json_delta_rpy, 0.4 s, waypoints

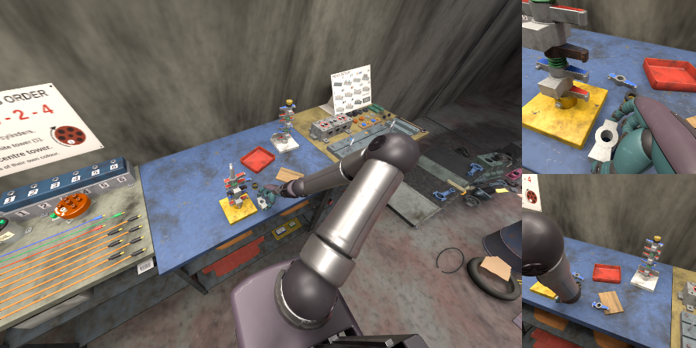R 472 -44 885, -9 49 -86, 98 19 0, 39, tips 15 11 125, 15 84 125, 7 45 63, -10 43 56, -22 42 51. Base. Head -19 48. Camera 16 125 1638, 63 -22 -75, -33 -94 0

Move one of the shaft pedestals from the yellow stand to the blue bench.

{"arm": {"position": {"x": -0.4, "y": 0.1, "z": -13.7}, "rotation": {"roll": -0.2, "pitch": -0.1, "yaw": 0.0}, "grip": 0.39, "thumb": {"thumb_x": -0.6, "thumb_y": -1.1, "thumb_z": 0.0}, "index": {"index_x": 0.0, "index_y": 0.6, "index_z": 0.0}, "middle": {"middle_x": 0.0, "middle_y": -0.8, "middle_z": 0.6}, "ring": {"ring_x": -0.1, "ring_y": 0.2, "ring_z": -0.1}, "little": {"little_x": 0.5, "little_y": -0.4, "little_z": 0.3}}, "base": {"forward": 0.0, "left": -0.3, "turn_left": 0.0}, "head": {"pan": 0.1, "tilt": 0.0}}
